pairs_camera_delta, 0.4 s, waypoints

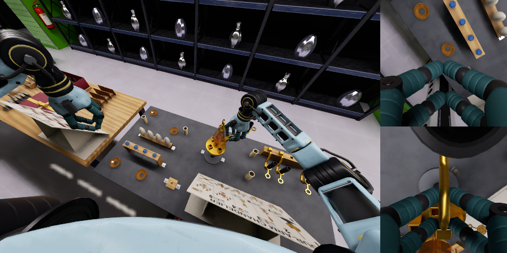R 209 48 638, -11 65 76, 38 73 -57, 4, tips 18 -9 130, 19 11 131, -19 13 131, -19 -13 131. L -322 -10 426, 0 61 79, 84 -43 33, 0, tips 19 6 130, 19 -7 131, -19 -4 130, -19 9 130. Base. Head 9 53. Camera 733, 0 -61 -80

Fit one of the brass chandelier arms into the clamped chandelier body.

R: position x=-10 y=-2 z=+12 rotation rx=-0.7 ry=-0.2 rz=+0.1 grip=-4 thumb thumb_x=+0 thumb_y=+19 thumb_z=-10 index index_x=-1 index_y=-30 index_z=-19 middle middle_x=-1 middle_y=-30 middle_z=-17 ring ring_x=-1 ring_y=+29 ring_z=-17 | L: position x=-1 y=+0 z=+0 thumb thumb_x=+0 thumb_y=-2 thumb_z=-1 index index_x=+0 index_y=+4 index_z=-2 middle middle_x=+0 middle_y=+4 middle_z=-2 ring ring_x=+0 ring_y=-4 ring_z=-1 | base forward=+0 left=+0 turn_left=+0.0
